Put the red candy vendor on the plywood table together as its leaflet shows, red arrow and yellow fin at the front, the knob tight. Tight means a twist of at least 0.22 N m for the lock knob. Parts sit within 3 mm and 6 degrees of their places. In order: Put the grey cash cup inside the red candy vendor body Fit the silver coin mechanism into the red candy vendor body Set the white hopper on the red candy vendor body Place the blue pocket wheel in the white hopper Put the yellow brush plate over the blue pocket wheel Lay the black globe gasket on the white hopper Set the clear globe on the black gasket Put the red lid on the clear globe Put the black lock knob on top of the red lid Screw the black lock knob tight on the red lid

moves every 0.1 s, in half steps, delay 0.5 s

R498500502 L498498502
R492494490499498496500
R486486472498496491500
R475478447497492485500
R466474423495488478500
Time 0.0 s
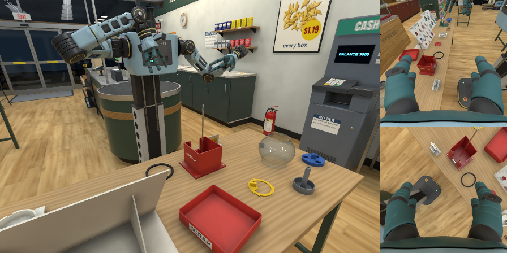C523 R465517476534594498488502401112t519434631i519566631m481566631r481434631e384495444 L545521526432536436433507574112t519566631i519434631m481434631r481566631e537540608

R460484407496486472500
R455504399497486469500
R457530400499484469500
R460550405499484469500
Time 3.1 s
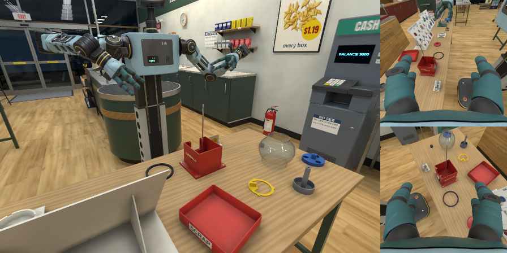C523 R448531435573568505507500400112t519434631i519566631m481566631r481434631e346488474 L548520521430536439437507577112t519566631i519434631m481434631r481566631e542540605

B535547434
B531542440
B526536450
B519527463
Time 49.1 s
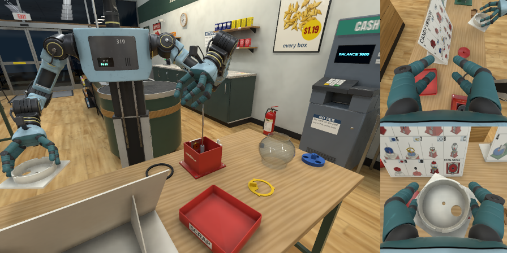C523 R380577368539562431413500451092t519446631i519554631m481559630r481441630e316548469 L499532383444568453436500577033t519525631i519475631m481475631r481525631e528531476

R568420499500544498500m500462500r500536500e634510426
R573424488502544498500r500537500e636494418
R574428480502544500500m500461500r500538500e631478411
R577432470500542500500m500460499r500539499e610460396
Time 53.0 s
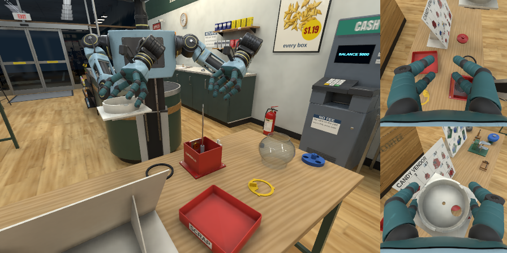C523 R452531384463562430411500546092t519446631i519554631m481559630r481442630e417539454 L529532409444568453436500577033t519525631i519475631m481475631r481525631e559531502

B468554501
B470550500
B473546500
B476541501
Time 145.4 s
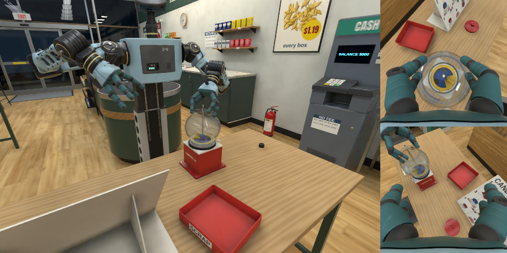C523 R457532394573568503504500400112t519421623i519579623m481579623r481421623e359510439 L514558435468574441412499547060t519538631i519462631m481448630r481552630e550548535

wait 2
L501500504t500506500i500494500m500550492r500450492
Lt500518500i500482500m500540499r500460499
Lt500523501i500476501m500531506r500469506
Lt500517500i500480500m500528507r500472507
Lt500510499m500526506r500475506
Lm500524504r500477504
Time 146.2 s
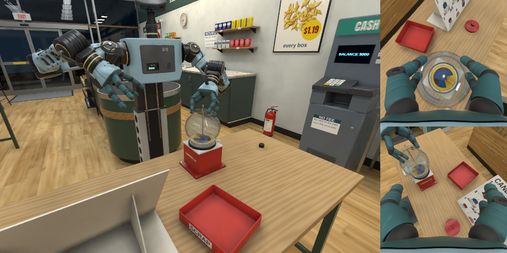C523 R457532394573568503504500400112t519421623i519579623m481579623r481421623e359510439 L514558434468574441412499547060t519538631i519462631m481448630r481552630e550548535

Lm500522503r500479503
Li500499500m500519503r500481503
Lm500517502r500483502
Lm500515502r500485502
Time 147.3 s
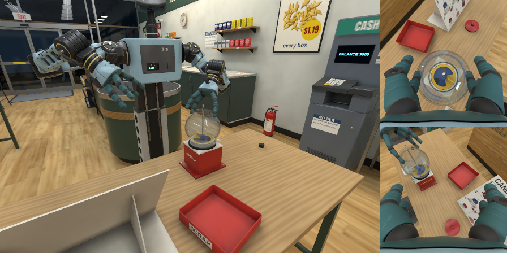C523 R457532394573568503504500400112t519421623i519579623m481579623r481421623e359510439 L514558435468574441412500547112t519564631i519436631m481446635r481554635e550548535

Lm500501500r500501500
Lm500499500r500502499
Lm500497499r500504499
Lm500496499r500505499
Lm500496499r500506498
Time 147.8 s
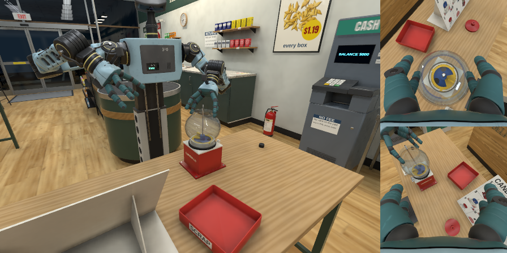C523 R457532394573568503504500400112t519421623i519579623m481579623r481421623e359510439 L514558435469575441412500547112t519564631i519436631m481445633r481555634e550548535

Lm500495499r500505498
R497506503500504500500t500512507i500489507m500489507r500512507 L503488507m500495499r500504499
R489518502500512500500 L505468513
R480536499500522502500t500511506i500489507m500489507r500512507 L511446525
R472554498500530502500t500510503i500489504m500489504r500511504 L518428537
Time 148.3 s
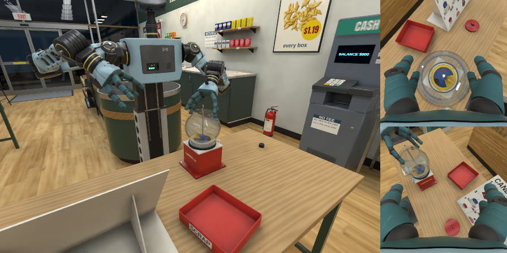C523 R457532394573568503504500400112t519421623i519579623m481579623r481421623e359510439 L514558435469575441412500547112t519564631i519436631m481442633r481558633e550548535

R466564496500536502500t500511501i500489502m500489502r500510502 L530420550
R462572495500540502500t500513501i500488501m500489501r500513501 L541418561500500502500
R463572493499542504500t500512500i500488500m500488500r500511500 L561430565e531476542
R463574493501542504500t500511500i500489500m500489500r500510500 L583450560498500502500e528480556
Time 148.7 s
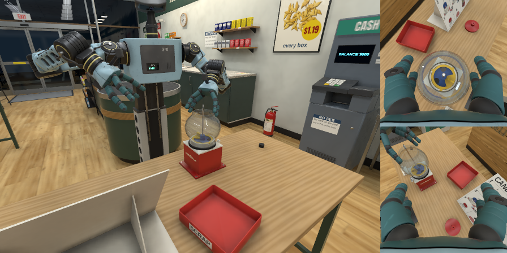C523 R457534393573568501501501400112t519430628i519572627m481572627r481428628e357509440 L514556435469575441412500547112t519564631i519436631m481437632r481564631e550547535

R464572494501542504500t500511500i500489500m500489500r500510500 L601468552496500501500e524482565
R464572494500540502500t500511500i500489500m500489500r500510500 L611480546496500501500e520482566
R463572493500540502500t500511500i500489500m500489500r500510500 L615486543495500503500e515482561
R463572493502542502500t500505500i500489500m500489500r500510500 L615488543495500503500e512484554
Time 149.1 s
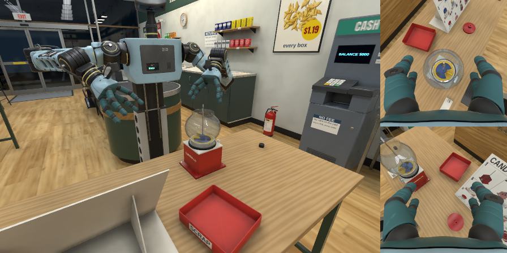C523 R451545392571569485479500402099t519444631i519559631m481559631r481441632e351504446 L519543443469574441412500547112t519564631i519436631m481436632r481564631e556542538

R463572493502542502500t500505500i500491500m500490500r500510500 L616490541495500503500e510484545
R463572493502542502500t500504500i500496500m500496500r500504500 L612488540496500501500e508484535
R463572491500542502500i500496500m500496500r500504500 L599490535496500501500
R461572491500542502500t500503499i500495499m500495499r500505499 L576492528
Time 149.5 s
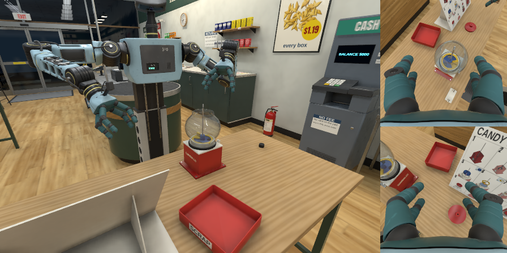C523 R444559390563571468454500411072t519458631i519546632m481546631r481454632e348500450 L535535453468572439412500547112t519564631i519436631m481436632r481564631e560539549

R463572490500544502500t500507499i500488498m500488498r500512498 L549496519
R461572489502544502500t500499500i500499500m500499500r500501500 L526496512500498500500
R461572489502544502500t500498500i500503500r500498500
R463570490502542502500
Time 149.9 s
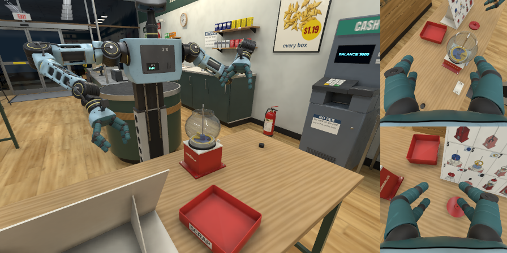C523 R436574388550572453431501428053t519466631i519535632m481535631r481464632e348503449 L559533461466569436412500547112t519564631i519436631m481436632r481564631e563535559

R469562491502536502500 L500500502
R477548493500528502500e511554505
R482530496500518502500m500501500e506546512
R487516501500512502500
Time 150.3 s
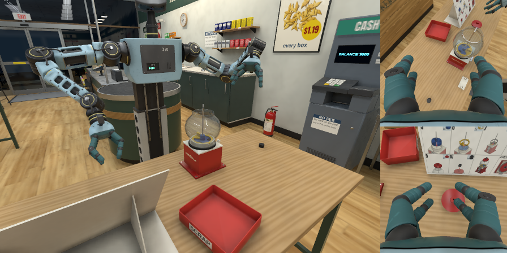C523 R430586386538573443416501446041t519470631i519528631m481528630r481471631e350508448 L567532464466568436412500547112t519564631i519436631m481436632r481564631e563534560

R492506500500506502500
hold
hold
R500498502
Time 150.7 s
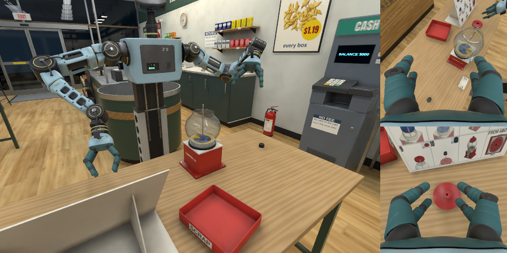C523 R424598384524574437406501466050t519467631i519533631m481532631r481467631e352517447 L567532464466569436411500546112t519564631i519436631m481436632r481564631e563534560

hold
hold
hold
hold
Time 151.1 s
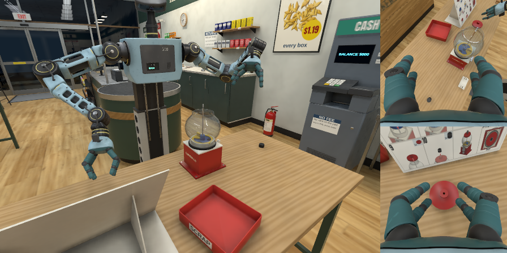C523 R422600384520574436404500470050t519467631i519533631m481533631r481467631e353520449 L567532464466569436411500546112t519564631i519436631m481436632r481564631e563534560

R498498500
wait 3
R504520493i500499500m500499500r500501500
R506542483t500505500i500493499m500493499r500507499e517552506
R508562473t500501500i500499500m500499500r500501500e525576514
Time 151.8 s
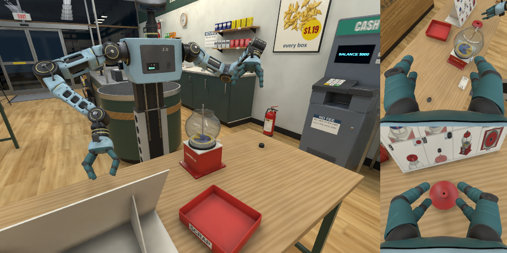C523 R422600383520574436404500470050t519467631i519533631m481533631r481467631e353520449 L567532464466569436411500546112t519564631i519436631m481436632r481564631e563534560

R509568471t500506500i500491499m500491499r500509499e532584520
R507564477t500499500i500501500m500502500r500498500e532574522
R506550485500500500500e528560521
R502530492e519540517
R498516498e511524513
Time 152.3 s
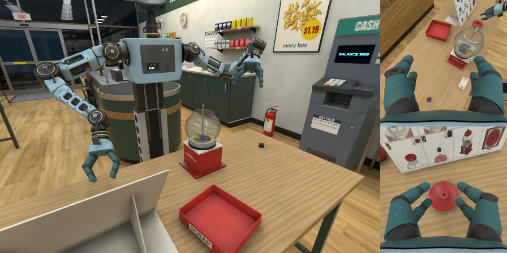C523 R423603382520574436404500470047t519468631i519532631m481531631r481469631e354524449 L567532464466569436411500546112t519564631i519436631m481436632r481564631e563534560

Re505512507
hold
hold
hold
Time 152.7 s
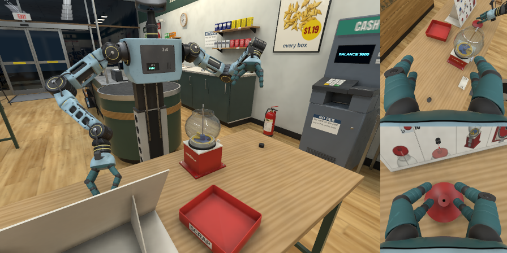C523 R424616377520575436405500470044t519470631i519529630m481530631r481470631e360539453 L567532463466569436411500546112t519564631i519436631m481436632r481564631e563534560

R500500502t500506500i500495500m500494500r500505500
Rt500512500i500489500m500488500r500511500e505510507
R500502502t500512500i500489500m500488500r500511500
Rt500512500i500489500m500488500r500511500e504514511
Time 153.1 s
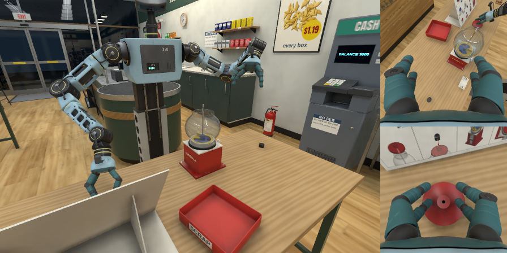C523 R424617376520574436404500470045t519469631i519530630m481531631r481469631e361540454 L567532464466569436411500546112t519564631i519436631m481436632r481564631e563534560

Rt500507500i500489500m500490500r500511500
R500500502t500505500i500496501m500501500r500499500e504514511
Rt500503500i500496500e506514512
R500502500t500501499m500493498r500506498
Rt500505497i500491496m500485495r500514496
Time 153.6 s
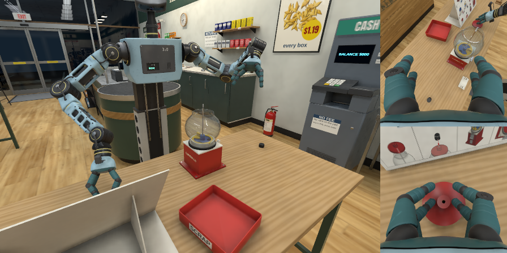C523 R424617376520574436404500470027t519479631i519522630m481522631r481477631e361541455 L567532464466569436411500546112t519564631i519436631m481436632r481564631e563534560

Rt500510495i500484492m500477491r500522492
Rt500513494i500480490m500473488r500527489
Rt500509496i500486493m500473488
hold
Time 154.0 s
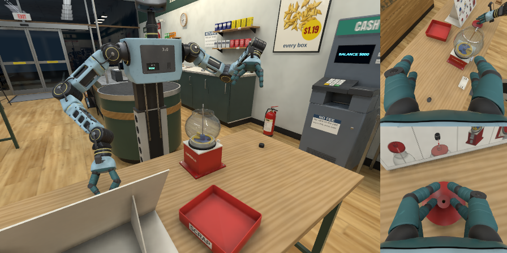C523 R424617377520574436404500470011t519487631i519514631m481521632r481478631e361543457 L567532464466569436411500546112t519564631i519436631m481436632r481564631e563534560

hold
hold
hold
hold
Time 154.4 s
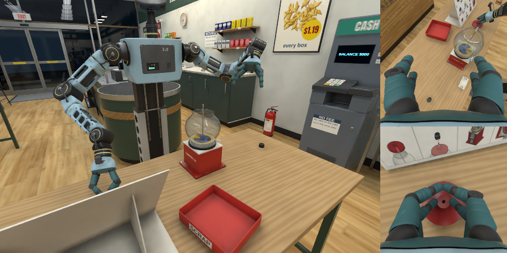C523 R424618376520574436404500470000t519493628i519505627m481519631r481481631e362544457 L567532464466569436411500546112t519564631i519436631m481436632r481564631e563534560

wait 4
R500476502
R503452505
R514422511500498500500
R528406521
R538394529500498500500
R546388533500496500500
R550388534e495470478
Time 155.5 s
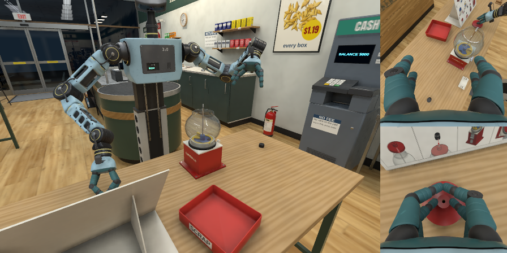C523 R424617376520574436404500470000t519493628i519504627m481519631r481481631e361543457 L567532464466569436411500546112t519564631i519436631m481436632r481564631e563534560

R550388534500496500500
R549388536
R549388536500496500500
R550388534
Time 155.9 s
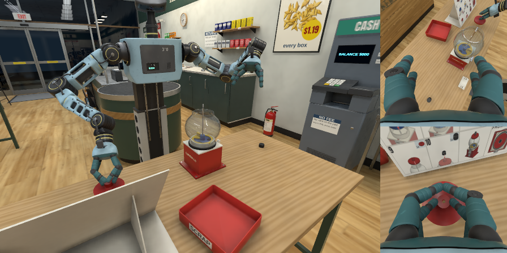C523 R429601379520574436405500470000t519493628i519504627m481519631r481481631e357537455 L567532464466569436411500546112t519564631i519436631m481436632r481564631e563534560

R550388534500496500500
R551388536500496500500e545512463
R555390539500494500500e557512458
R559394540500490500500
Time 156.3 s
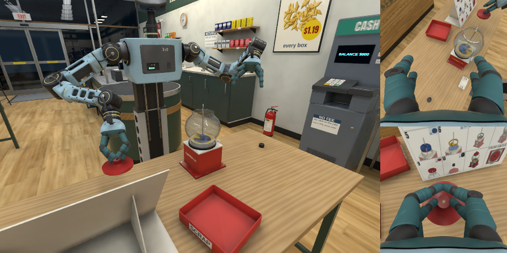C523 R439578386521574437405500468000t519493628i519504627m481519631r481481631e357533451 L567532463466569436411500546112t519564631i519436631m481436632r481564631e563534560

R564398543500488498500
R569404547500484498500
R572410551500482500500
R578416553500478500500
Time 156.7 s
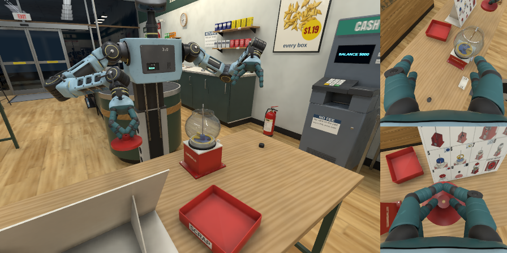C523 R447561392523574437406500466000t519493628i519504627m481519631r481481631e362534447 L567532464466569436411500546112t519564631i519436631m481436632r481564631e563534560

R582420556500476500500
R585428559498472500500e600476466
R585436560498468500500e585460468
R585450560500462498500e564456474
